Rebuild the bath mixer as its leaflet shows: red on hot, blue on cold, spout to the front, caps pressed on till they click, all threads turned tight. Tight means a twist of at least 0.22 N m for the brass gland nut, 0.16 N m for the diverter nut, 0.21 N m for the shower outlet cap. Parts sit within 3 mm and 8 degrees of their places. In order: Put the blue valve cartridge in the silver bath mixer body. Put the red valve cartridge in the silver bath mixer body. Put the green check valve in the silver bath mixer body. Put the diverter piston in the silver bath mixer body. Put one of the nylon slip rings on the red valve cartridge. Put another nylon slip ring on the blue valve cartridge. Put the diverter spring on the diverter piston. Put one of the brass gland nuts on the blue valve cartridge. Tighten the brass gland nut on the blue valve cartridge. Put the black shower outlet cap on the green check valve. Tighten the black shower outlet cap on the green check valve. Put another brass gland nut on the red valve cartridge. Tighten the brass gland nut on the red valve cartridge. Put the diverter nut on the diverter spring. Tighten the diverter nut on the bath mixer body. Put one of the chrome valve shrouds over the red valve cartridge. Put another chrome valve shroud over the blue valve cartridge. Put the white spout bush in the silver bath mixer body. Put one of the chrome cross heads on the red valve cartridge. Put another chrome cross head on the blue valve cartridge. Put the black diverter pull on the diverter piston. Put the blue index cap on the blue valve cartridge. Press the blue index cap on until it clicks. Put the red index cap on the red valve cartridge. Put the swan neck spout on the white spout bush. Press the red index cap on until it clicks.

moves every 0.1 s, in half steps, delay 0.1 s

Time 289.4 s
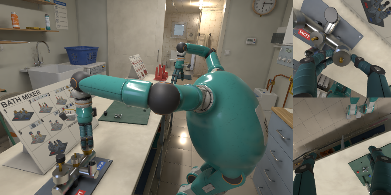C519 R559575572500600500444500417126t500425646i512574647m488574647e623528610 L450599398502600498464502593040t500529645i512471647m488472646e517540368

L500514500
hold
hold
hold
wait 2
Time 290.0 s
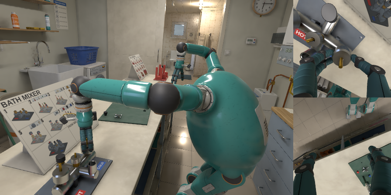C519 R559575572500600500444500417126t500425646i512574647m488574647e623528610 L450602398502600498464502593040t500529645i512471647m488472646e517540368

L500498500
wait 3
Lt500492498i500507499m500507499
Lt500499500i500501500m500501500
Lt500501500i500499500m500499500
L499500502500502500500t500502500i500497500m500497500
Lt500503500i500496500m500496500
L500496500t500506500i500494500m500494500
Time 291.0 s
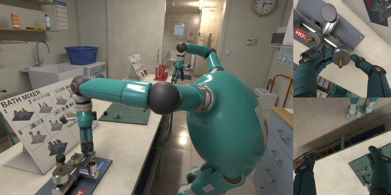C519 R559575572500600500444500417126t500425646i512574647m488574647e623528610 L450602399502600498465502594046t500532645i512469647m488469647e517540368

L500484500m500495500
L500470500500498500500m500497500
L500450500e498504499
L502436505e495502502
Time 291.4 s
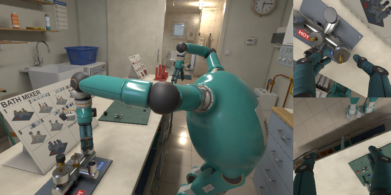C519 R559575572500600500444500417126t500425646i512574647m488574647e623528610 L450597399502600498465502593056t500537645i512464647m488464647e517540368

L504444524500504500500e488502505
L507464550499508497500
L510484583500512500500
L516500608500516500500
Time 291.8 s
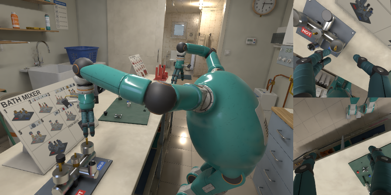C519 R559575572500600500444500417126t500425646i512574647m488574647e623528610 L451587406502600498468502595056t500537645i512464647m488464647e515541369

L519508621500520500500
L519512625500522500500
L518514627501522498500
L518516627501522498500
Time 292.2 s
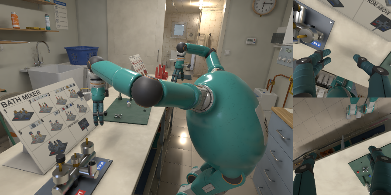C519 R559575572500600500444500417126t500425646i512574647m488574647e623528610 L455589432501600498483503598056t500537645i512464647m488464647e506539376

L518516627502522501500
L519514625502520501500e444486573
L519514625502520501500e444490582
L518512627502522501500e447492590
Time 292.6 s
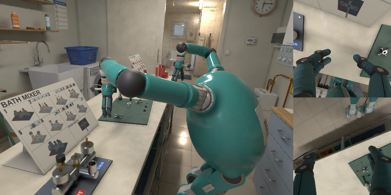C519 R559575572500600500444500417126t500425646i512574647m488574647e623528610 L459592459501600498498502600056t500537645i512464647m488464647e492537391

L519516625500522500500
L518514627502522501500
L520516628502522501500
L519514625502520501500
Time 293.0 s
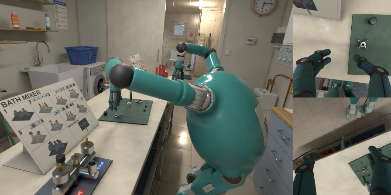C519 R559575572500600500444500417126t500425646i512574647m488574647e623528610 L463595487500600498515502599056t500537645i512464647m488464647e481536412

L519514625502520501500e481502616
L519516625502522501500e490504620
L519514625502522501500e498510622
L519516625500522500500e507514622
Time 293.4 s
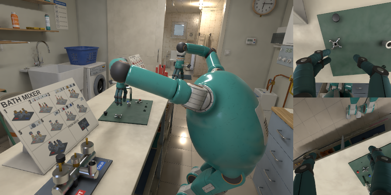C519 R559576572500600500444500417126t500425646i512574647m488574647e623528610 L468598514500600498531502595056t500537645i512464647m488464647e477537437

L518514627502522501500
L520520623501520503500
L518524613501518503500
L514528598502516501500
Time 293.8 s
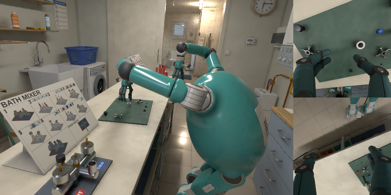C519 R559575572500600500444500417126t500425646i512574647m488574647e623528610 L472602541499600497545503589056t500537645i512464647m488464647e481541465

L509526569502512501500
L505518540
L501508516502502501500
L500504504
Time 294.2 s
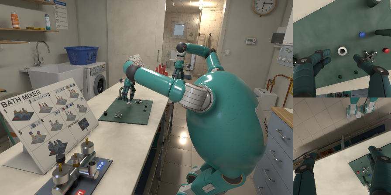C519 R559575572500600500444500417126t500425646i512574647m488574647e623528610 L474607554499600498551502586056t500537645i512464647m488464647e488546481

hold
hold
L500506500t500496500i500504500m500504500
L500516500499500502500t500495500i500505500m500505500
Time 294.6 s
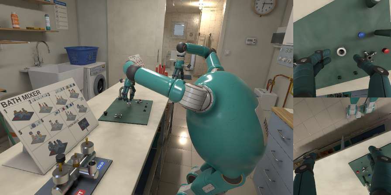C519 R559575572500600500444500417126t500425646i512574647m488574647e623528610 L474607554499600498552502586056t500537645i512464647m488464647e488547481

L499528497t500495500i500505500m500505500
L499536497t500495500i500505500m500505500
L498532499t500495500i500506500m500505500
L500520500t500495500i500506500m500505500
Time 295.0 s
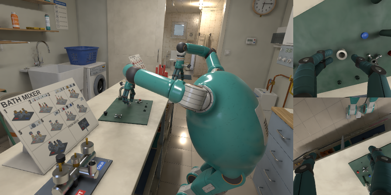C519 R559575572500600500444500417126t500425646i512574647m488574647e623528610 L474613554498600498552503586044t500531646i512470647m488470647e487549481

L500510500t500495500i500506500m500505500
Lt500495500i500506500m500505500
Lt500495500i500506500m500505500
Lt500495500i500506500m500505500
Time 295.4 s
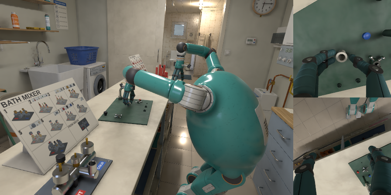C519 R559575572500600500444500417126t500425646i512574647m488574647e623528610 L474615554498600498552503586031t500525646i512477647m488476647e487551481

Lt500495500i500506500m500505500
Lt500495500i500506500m500505500
Lt500498500i500503500m500505500
Li500502499m500501500
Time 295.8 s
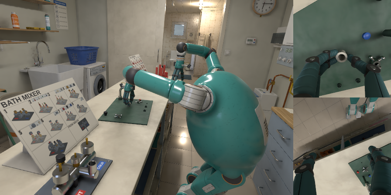C519 R559575572500600500444500417126t500425646i512574647m488574647e623528610 L474615554498600498552503586022t500520646i512482647m488481647e487551481

Lt500492497i500506497m500504498
L500498500t500486495i500511496m500508497
L500492500t500482493i500513495m500512496
L500482500i500513495
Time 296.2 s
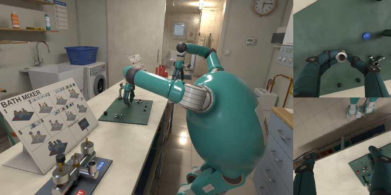C519 R559575572500600500444500417126t500425646i512574647m488574647e623528610 L474615554498600498552503586020t500519645i512483647m488482646e487551481

L500468500i500514495m500512496
L500456500
L500460500
L502474501
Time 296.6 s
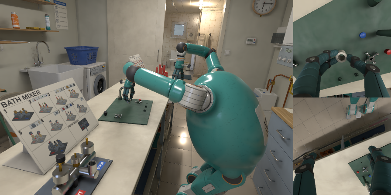C519 R559575572500600500444500417126t500425646i512574647m488574647e623528610 L474608554498600498552503586019t500518645i512483647m488482646e487547481

L502488501
hold
L500500500
hold
L499498497
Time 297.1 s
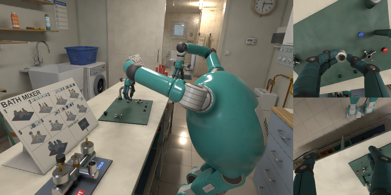C519 R559575572500600500444500417126t500425646i512574647m488574647e623528610 L474605554498600498552503586019t500518645i512483647m488482646e488546481

L499494488500498500500
L498488472500494500500
L497482443500488500500
L495480415500484500500
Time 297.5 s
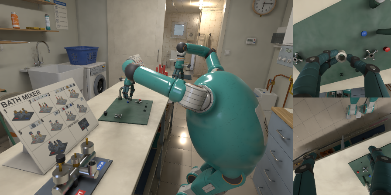C519 R559575572500600500444500417126t500425646i512574647m488574647e623528610 L474603550498600498549503587019t500518645i512483647m488482646e486545478

L495480393501480498500e462470392
L496484382499476497500e469470382
L496486377498474499500
L496488377498474499500
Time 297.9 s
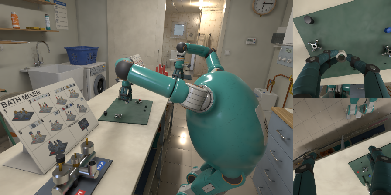C519 R559575572500600500444500417126t500425646i512574647m488574647e623528610 L472599527498600498535502594019t500518645i512483647m488482646e479538456

L495488375499474497500
L495486375499472497500
L494486377498472499500
L494488377498474499500e526492384
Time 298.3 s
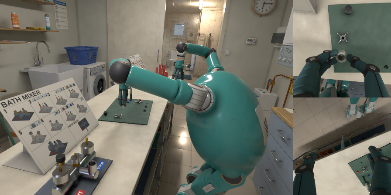C519 R559575572500600500444500417126t500425646i512574647m488574647e623528610 L471597500499600498515502599019t500518645i512483647m488482646e477536429

L494488377498474499500e536492386
L494488377498474499500
L494488377498474499500
L496486377499474497500
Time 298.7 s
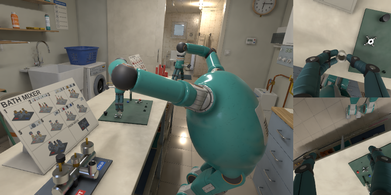C519 R559575572500600500444500417126t500425646i512574647m488574647e623528610 L470594473500600498496502600019t500518645i512483647m488482646e485535404

L496488377499474497500
L494488377498476499500
L494486377498476499500
L496488377498474499500
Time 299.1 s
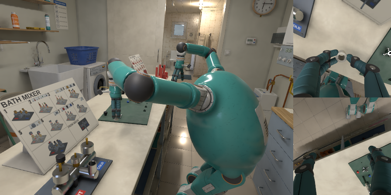C519 R559575572500600500444500417126t500425646i512574647m488574647e623528610 L468591447501600498477502597019t500518645i512483647m488482646e499537383

L496488377498474499500
L494488377497474501500e573520447
L494488377497474501500
L495488379500474500500
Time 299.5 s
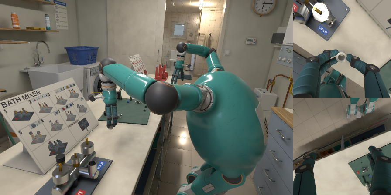C519 R559575572500600500444500417126t500425646i512574647m488574647e623528610 L467589420501600498458503591019t500518645i512483647m488482646e516541369

L494492377498474499500
L495496379498474499500e551514478
L497504389498476499500
L497512403498480499500e538494490
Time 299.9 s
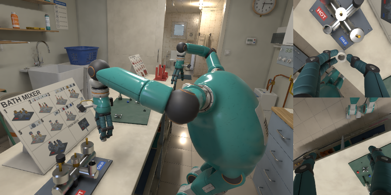C519 R559575572500600500444500417126t500425646i512574647m488574647e623528610 L466587394502600498441503581019t500518645i512483647m488482646e529544362

L496516431497488501500e527486495
L497514461499494502500
L499508484499496502500
hold
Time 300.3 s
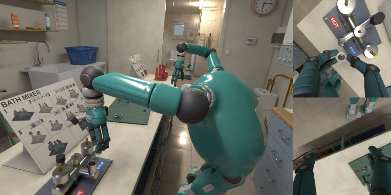C519 R559575572500600500444500417126t500425646i512574647m488574647e623528610 L465590381502600498435503576019t500518645i512483647m488482646e535543361

L500500500
hold
L498502499
L494504495i500513496
L486510488
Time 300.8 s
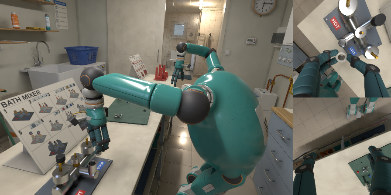C519 R559575572500600500444500417126t500425646i512574647m488574647e623528610 L465591380502600498434503575019t500518645i512483647m488482646e535543360

L478520485
L476528481
L485528486499500497500
L495524496
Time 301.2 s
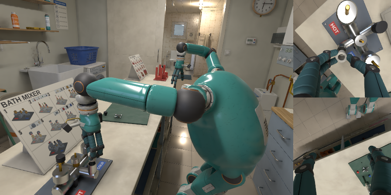C519 R559575572500600500444500417126t500425646i512574647m488574647e623528610 L461595377502600498434503575019t500518645i512483647m488482646e533542361

L500522500
L500524500
L500524500
L500520500
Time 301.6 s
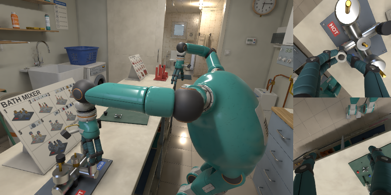C519 R559575572500600500444500417126t500425646i512574647m488574647e623528610 L460600377503600497434504575019t500518645i512483647m488482646e532542362

L500512500
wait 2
Lt500492497i500507498m500506498
Lt500499500i500501500m500501500
L500502500502502501500t500502500i500499500m500499500
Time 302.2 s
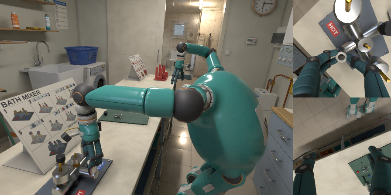C519 R559575572500600500444500417126t500425646i512574647m488574647e623528610 L460602377503600497434504575019t500518645i512483647m488482646e532542362

Lt500503500i500497500m500497500
Lt500503500i500496500m500496500
L500498500t500507500i500491500m500492500
L501486503t500507500i500491499m500492500e501506498
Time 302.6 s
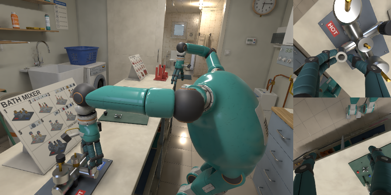C519 R559575572500600500444500417126t500425646i512574647m488574647e623528610 L460602377503600498435503576025t500522646i512480647m488479647e532542361

L502472510i500494499m500495500e498506499
L506460534500508500500
L509458563498518499500
L513464591498528499500
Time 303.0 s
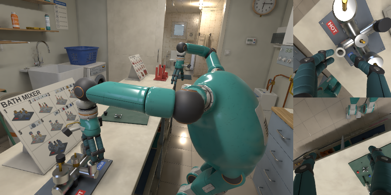C519 R559575572500600500444500417126t500425646i512574647m488574647e623528610 L461597380502600498437503577039t500529646i512472646m488472647e532543361

L517476611500534500500e471498510
L520490622503536499500e463500513
L521500624503538499500e453498519
L519508625501538498500e446494525
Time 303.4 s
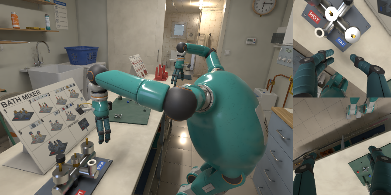C519 R559575572500600500444500417126t500425646i512574647m488574647e623528610 L465592402502600497456504590040t500529646i512472646m488472647e526542363

L519512625501538498500
L520512623501536498500
L520512623503536499500
L520512623502538501500
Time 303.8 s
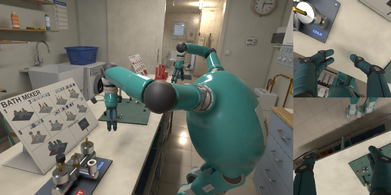C519 R559575572500600500444500417126t500425646i512574647m488574647e623528610 L469594429502600496483504599040t500529646i512472646m488472647e513540371

L521512624502538501500
L521510624503536499500
L520510623503536499500e427486594
L520512623503538499500
